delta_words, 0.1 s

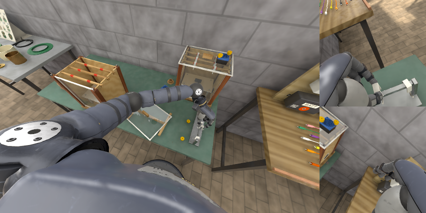R 491 144 219, 0 100 0, 36 0 93, 96, tips 15 -12 123, 21 106 124, 4 106 125, -13 107 122, -28 104 102. L 247 574 249, -11 95 -29, -93 0 36, 5, tips 15 -33 124, 16 -61 125, 6 -44 64, -10 -41 57, -22 -41 51. Base. Head 21 56. Camera 1418, 0 83 55, 100 0 0

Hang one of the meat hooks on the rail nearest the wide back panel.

R right 0t500500500 L left 2 up 42 away 1 ccw 1 close 5t501490496i502511497m500499498r500499500l500499499 B500500500 E499500
